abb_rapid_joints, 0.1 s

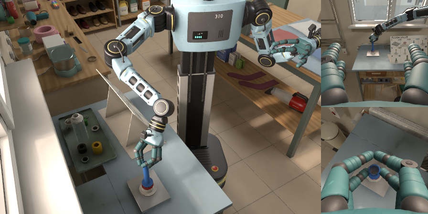R joints 77 46 -100 87 -144 69 6, 621 -329 198, 54 -41 -74, -60 -80 1, 0, tips 19 -8 128, 19 6 127, -19 16 131, -19 -16 130. L joints -11 20 50 130 -59 96 -137, 331 272 450, 40 -92 -7, -92 -40 -2, 112, tips 19 66 131, 19 -66 131, -19 -66 131, -19 66 131. Torso joints 812. Base. Camera 1267 -291 1015, -76 4 -65, 8 100 -3
T_ROB_R: MoveAbsJ [77.2,46.0,-100.4,87.0,-143.9,68.9,6.5], vmax, fine, tool0;
T_ROB_R: g_MoveTo 0.0;
T_ROB_R: Set_thumb [18.6,-8.4,128.1];
T_ROB_R: Set_index [18.6,6.1,127.3];
T_ROB_R: Set_middle [-18.6,15.8,131.0];
T_ROB_R: Set_ring [-18.6,-16.4,130.5];
T_ROB_L: MoveAbsJ [-11.0,20.2,50.5,129.7,-59.4,96.0,-137.1], vmax, fine, tool0;
T_ROB_L: g_MoveTo 111.7;
T_ROB_L: Set_thumb [18.6,66.1,131.0];
T_ROB_L: Set_index [18.6,-66.2,131.0];
T_ROB_L: Set_middle [-18.6,-66.2,131.0];
T_ROB_L: Set_ring [-18.6,66.2,131.0];
Set_torso [812.0];
Set_base [0.0,0.0,0.0];

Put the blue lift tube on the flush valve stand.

T_ROB_R: MoveAbsJ [76.1,45.4,-100.7,85.9,-144.7,67.9,7.3], vmax, fine, tool0;
T_ROB_R: Set_thumb [18.6,-7.6,127.8];
T_ROB_R: Set_index [18.6,5.1,127.0];
T_ROB_R: Set_middle [-18.6,4.0,126.6];
T_ROB_R: Set_ring [-18.6,-4.6,126.3];
Set_base [0.0,-0.1,0.0];
